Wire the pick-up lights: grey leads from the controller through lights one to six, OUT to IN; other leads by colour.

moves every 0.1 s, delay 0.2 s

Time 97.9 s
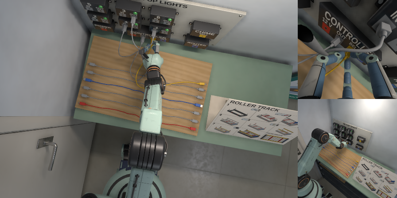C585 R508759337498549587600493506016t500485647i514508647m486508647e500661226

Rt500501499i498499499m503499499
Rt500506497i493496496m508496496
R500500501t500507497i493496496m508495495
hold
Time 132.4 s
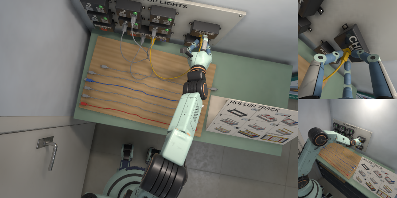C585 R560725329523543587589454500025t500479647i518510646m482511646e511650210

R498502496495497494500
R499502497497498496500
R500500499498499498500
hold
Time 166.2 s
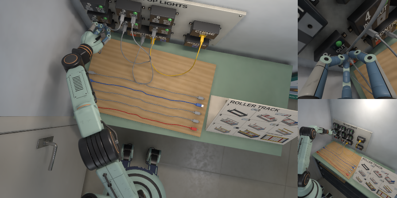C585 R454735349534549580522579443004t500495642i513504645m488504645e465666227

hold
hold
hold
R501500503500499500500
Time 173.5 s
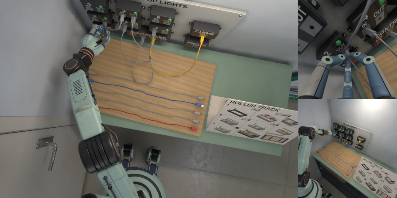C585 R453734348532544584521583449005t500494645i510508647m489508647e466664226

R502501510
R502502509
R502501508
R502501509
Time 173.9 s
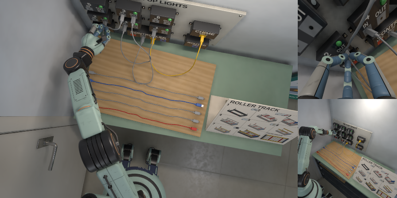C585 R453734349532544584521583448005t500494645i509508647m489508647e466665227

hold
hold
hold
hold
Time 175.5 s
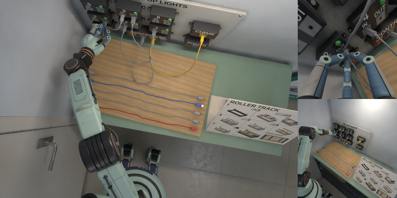C585 R454735348531544584521583449009t500488646i510507646m487508647e466664226

R493491481
R492490474
R492491469500500499500
R498495465498502495500
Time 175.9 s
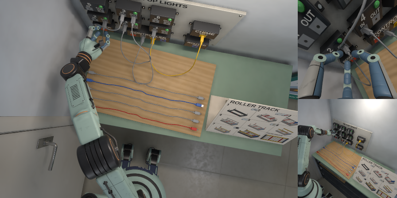C585 R451731342531543585521584449026t500479647i518511647m482511647e466660223

R506499461495505491500
R511501456493506489500
R515502451492506488500
R519504451490507487500
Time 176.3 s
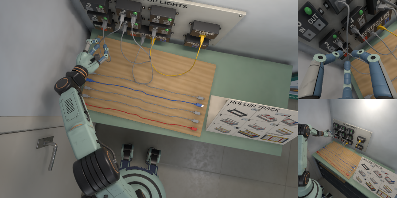C585 R452729325538544581527579445026t500479647i518511647m482511647e466653214

R524506454489508487500
R530509458488508487500
R536512463487508488500
R541514470486509489500
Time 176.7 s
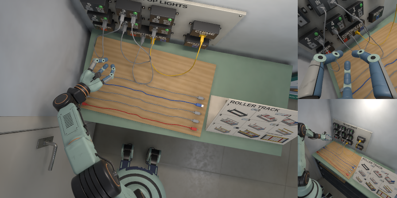C585 R459731307552545573534567434026t500479647i519511647m482511647e467647206

R544516477486508489500
R546518484486507491500
R549519488486508492500
R550519491486507493500
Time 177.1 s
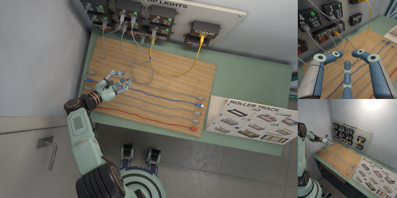C585 R480737292569548555535544418026t500479647i519511647m482511647e470646205

R549520492486506494500
R549519493486506495500
R550519494487507495500
R550519494486507496500
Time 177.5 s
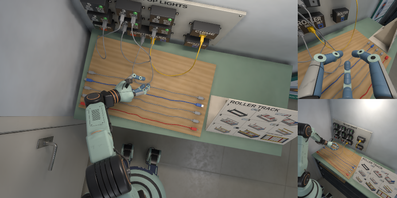C585 R501746287578550537530523407026t500479647i519511647m482511647e475648210

R549519493486506497500
R549519493486506498500
R550519493486506499500
R550519494486506500500
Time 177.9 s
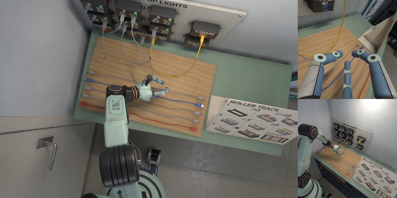C585 R523754284584552519521501402026t500479647i519511647m482511647e482653218

R548519494486506500500
R548519494486505500500
R547519494487505501500
R541521494488505502500
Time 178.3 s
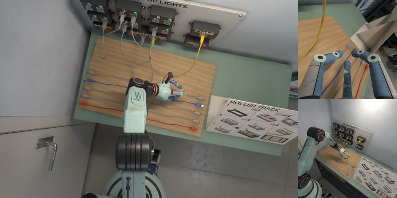C585 R545763281584554499512479403026t500479647i519511647m482511647e491660226

R534523495489505502500
R524521496491504502500
R515518497494502502500
R507510498497501501500
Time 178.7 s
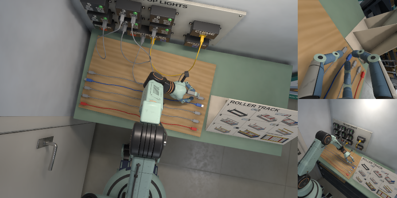C585 R562772278582554482505462408026t500479647i519511647m482511647e501669233

hold
hold
hold
hold
R508504498
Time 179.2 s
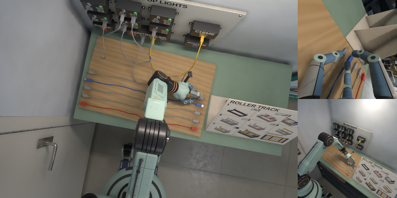C585 R565776277581555479504458409026t500479647i519511647m482511647e503674236

R515508495
R516510494
R513511495
R508510497
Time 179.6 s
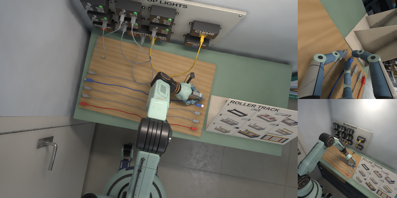C585 R568777276581555479504458409026t500479647i519511647m482511647e505675236

R504508499
R501505500
hold
hold
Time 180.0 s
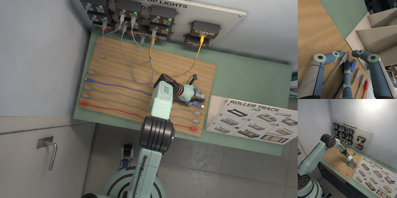C585 R572782275581555479504459409026t500479646i519511647m482511647e508677237

Rm499499500
hold
hold
hold
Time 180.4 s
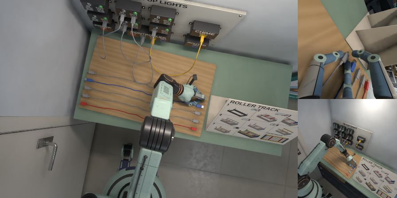C585 R572782274581555479504459409025t500480646i519511647m482511647e508678237

hold
Rt500498501
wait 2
Rm498498501
hold
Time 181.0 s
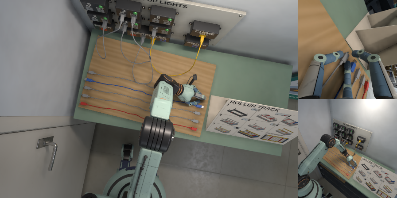C585 R572782274581555479504459409025t500480646i519511647m482511646e508678237

Rt500504501i495497500m503496501
Rt500504500m504497500
Rt500505500m505496500
Rt500504499i497498499m503498499
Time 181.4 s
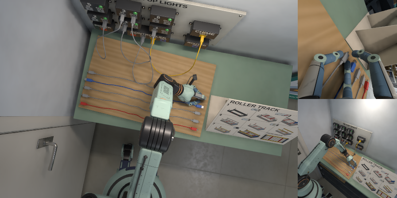C585 R572782274581554479504459409025t500480646i518511647m482511647e508678237

Rt500506497i493496496m507495496
Rt500508496i490494495m511493494
R500498500m510493494
R500493499t500507497m509492495
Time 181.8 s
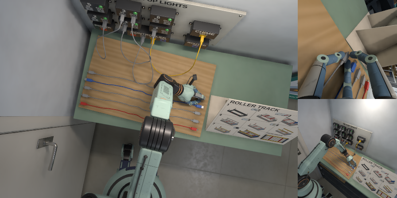C585 R572782274581555479504459409015t500484647i513508647m486509647e508678237

R498487496i498499499m507491495
R495482490t500508497i498499499m508490495
R490479483499500500500t500510495i496498497m510489493
R482477479498497500500t500511495i494497496m511487492
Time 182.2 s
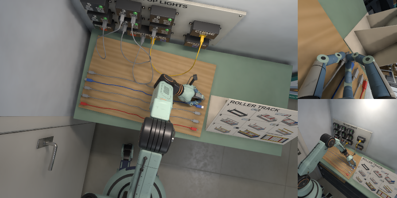C585 R572779274581555479504459409007t500485646i505503642m489509646e507675236

R474475480497493500500t500512494m512487491
R468471488495488499500
R465468497493485498500t500513493i494497496m514485489
R464467501492484498500t500515492i492496495m516484488
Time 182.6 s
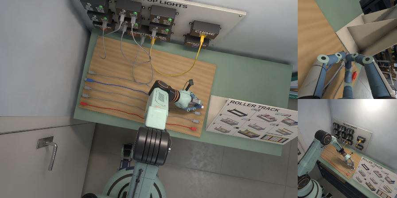C585 R564769266582554482509456410005t500486646i504502641m489509646e502663228

R464467502493483498500t500516491i491495494m517483486
R465468503493483497500i492495495
R466468505493483497500t500514493i495497497m515484489
R468470508493483497500t500516492i494496496m517483487
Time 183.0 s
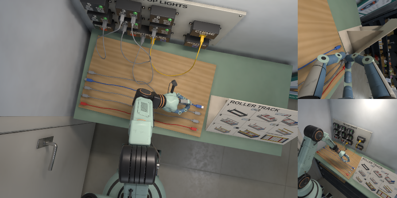C585 R549755266586551498529447420004t500486646i502502641m489509646e493652217

R470471511494483496500m517483486
R472472516494484496500m517483487
R474474520494483496500t500511494i500499500m511485491
R477475524495483495500
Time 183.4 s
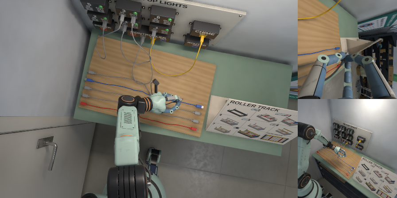C585 R536743269587547514544439434004t500486646i502502641m488508646e487644205

R478476527495483495500
R480478532495483495500t500512494
R482479536496482494500
R484480538496482494500t500514493i498499499m513484489
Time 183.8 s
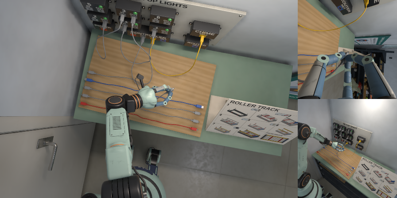C585 R524730280584543534555430454005t500485646i502501641m488508646e485641199

R484480539496482494500t500515492i496498498m515483488
R485480539497483494500t500517491i494497496m517481486
R485481540497483494500
R485480541497482494500
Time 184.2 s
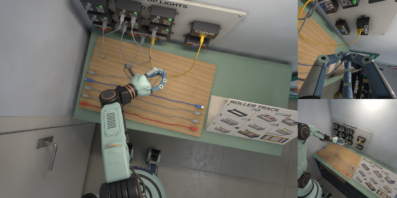C585 R516721297576539552557422474004t500486646i502501641m488508646e484641199

R486482540498482494500i496497497
R488485540498482493500
R492489539498483493500
R498494537499485494500
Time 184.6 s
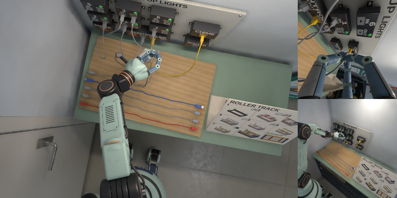C585 R509713313566536566555417491004t500486646i502501640m488507646e485642201

R502500532500487495500
R504503526500489496500t499517490i497498498m517481485
R504504518500492498500
R503503509500496499500t499517491i498499499
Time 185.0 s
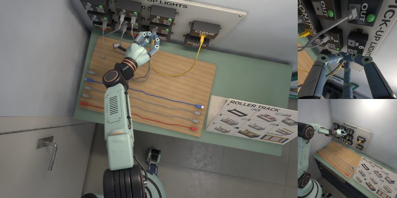C585 R506709332551532580546411506004t500486646i502501640m488507646e486645207

Rt499512494i504502503m511485491
Rt499512494
Rt499513493m512484490
Rt499512494i497498497m512487491
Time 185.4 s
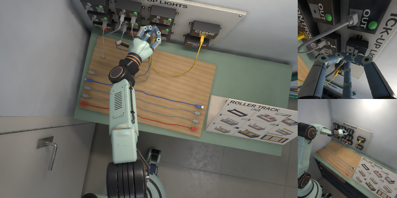C585 R507710337545531584543410510004t500486646i502501641m488507646e487646210

Rt499509496i499500499m509491494
hold
Rt499509496i504502502m507489494
R500499502498501500500i501500500m508489494
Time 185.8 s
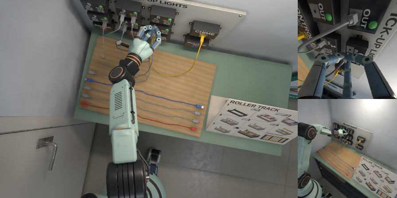C585 R507710337545531584543410510005t500486646i503502641m488508646e487646210

R500498503496502501500
R500498504495503501500
R500498505495503501500
R500498505496502501500
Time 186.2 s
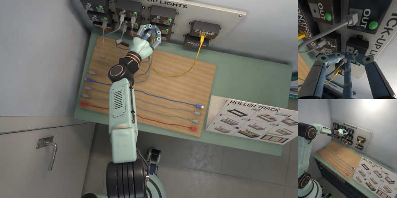C585 R507710338546534582544411512007t500486646i505503642m488509646e487647210

R500499505
R500500504499501500500
R501500503
R501500503
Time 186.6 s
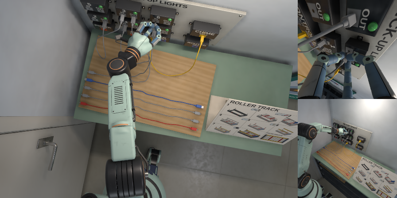C585 R508710339549539578545412515006t500486646i505502642m488509646e486648212

R501499503
Rt500510495i498499499m509488493
Rt500512494i496498498m511487492
Rt499514493i494497497m513486491
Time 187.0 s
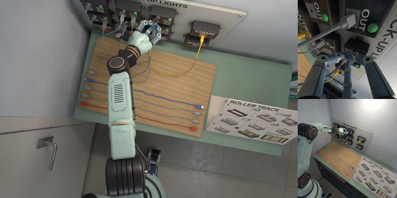C585 R508710340549539578545412515006t500486646i505502642m488508646e486649213

Rt499515492i493496496m515484489
R501501502501500500500t499517490i492496494m517482486
R502502503502499500500t499517490
R502502504503498500500t499517491
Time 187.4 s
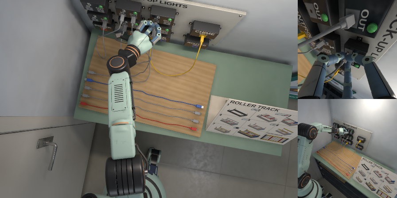C585 R508710340549539578545412515005t500486646i503502641m488508646e486649213

R502502505t499516491
R502502506
R503502507
R503502507
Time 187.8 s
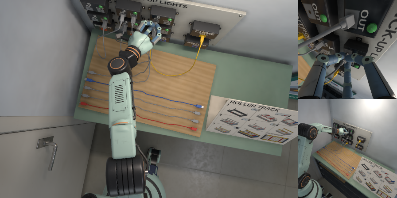C585 R508710341548537580545412513004t500486646i502501640m488508646e486649213

R503502508t499516491i494497496m517483487
R503502509
hold
hold
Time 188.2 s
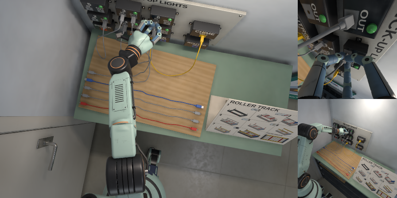C585 R508710342548537580545412513004t500486645i501501639m488507646e486649214

Rt499517491i495497497
hold
hold
R501501501
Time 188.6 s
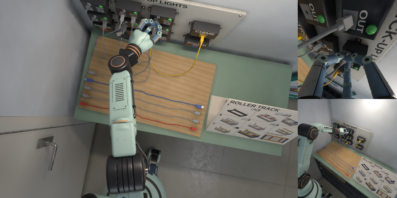C585 R508710343548537580545412513004t500486645i501501639m487507646e486650214

R500500498
hold
Rt499514493i498498499m515485489
Rt499513494i501500501m513486491
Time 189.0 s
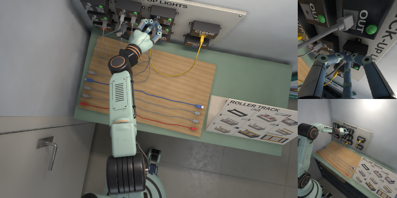C585 R508710342548537580545412513004t500486646i502501640m488507646e486649214

Rt499513494i502500501
Rt499510495m510490493
Rt500503498i500500499m503496498
R500499500t500499500m499500500
R498498497t500497500i502502500m497501500
R496497493t500496500i504503501m496502500
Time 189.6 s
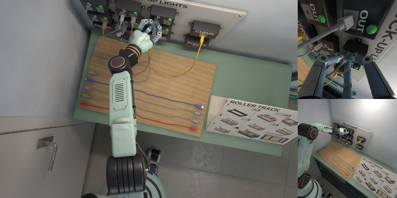C585 R508710342548537580545412513006t500485646i503501640m487508646e486649214

R493494487
R490493481
R488493475i507504503
R487493471500500500500t500499500i509505504m499500500
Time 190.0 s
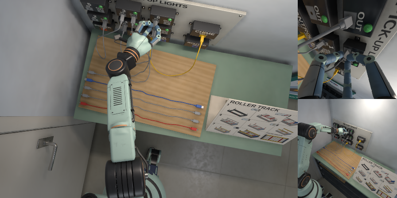C585 R506708339548536580545412513013t500481646i505503641m484510646e486647211

R487495467500495502500i509505505m499500500
R487498463501489505500i507504503
R486500458501485507500i504503502
R484502455500484507500i503502501
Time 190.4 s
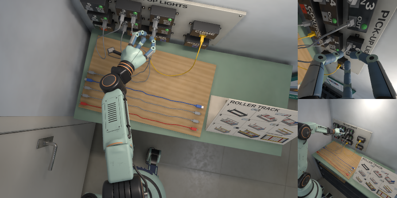C585 R500705325542537583546413515021t500480646i514508645m483510647e486641200

R482505458499483507500t500499501
R481507463498483507500
R482510470498484507500
R482513477498485507500
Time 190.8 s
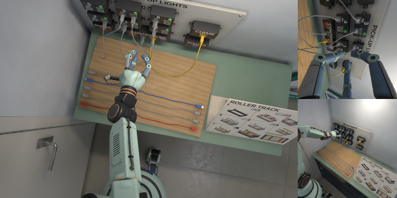C585 R493706309520539590550417525024t500480646i517510646m482510647e490634180

R481515483497486506500
R479517487497485506500
R476521492497484506500
R473526496496483506500
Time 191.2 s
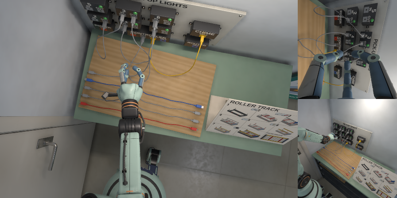C585 R482712297492542590550423540025t500479647i518510646m482510647e491632171

R471529502495483506500
R470533507495482506500
R469535511495482506500
R468537514494482505500
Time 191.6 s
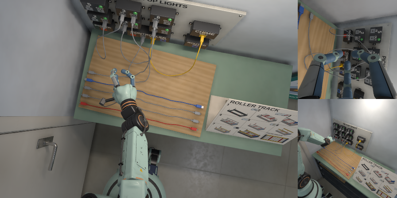C585 R470724296466546582545431557025t500479647i518511646m482510647e491634179

R468537515494483504500
R468537515494483504500
R469537515494482504500
R471538514494483503500
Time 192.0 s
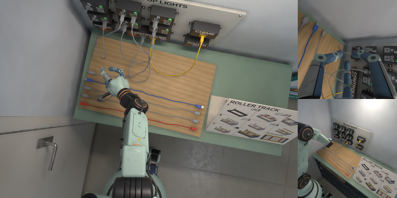C585 R455740301443550566532440573025t500479647i518511646m482510647e491641200

R475541512493483503500
R480543509493483502500
R485543507494484501500
R489539505494486501500
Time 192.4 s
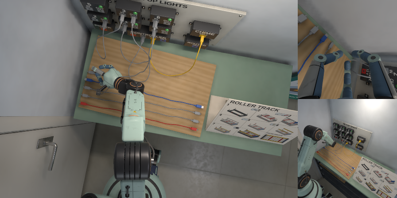C585 R444755305428552546517448584025t500479647i518511646m482510647e490655220

R493533504495489501500
R495526503496491500500
R497517501498494500500
R498507500
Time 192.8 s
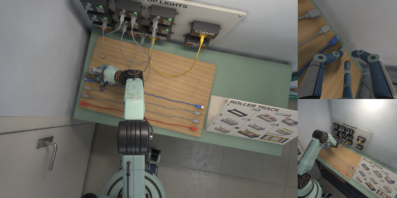C585 R438774307419554523497457590025t500479647i518511646m482510647e490671235

R500501500
hold
hold
R492503502
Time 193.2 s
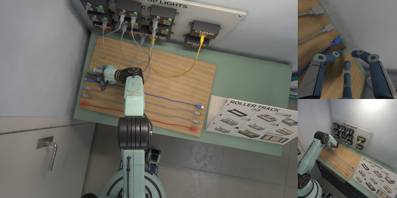C585 R437777307418554519494458591025t500479647i518511646m482510647e490676238

R485506503500499499500
R484509503
R487509503500499500500
R493509502
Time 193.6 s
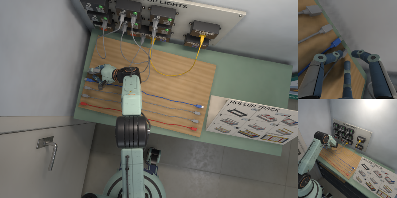C585 R433779308419555519492458590025t500479647i518511646m482510647e488677239

R496507501
R498504500
hold
hold
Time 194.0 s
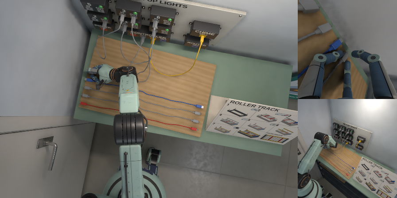C585 R430782308418555518492458590025t500479647i518511646m482510647e486680241

hold
R500501500
hold
Rt500499500
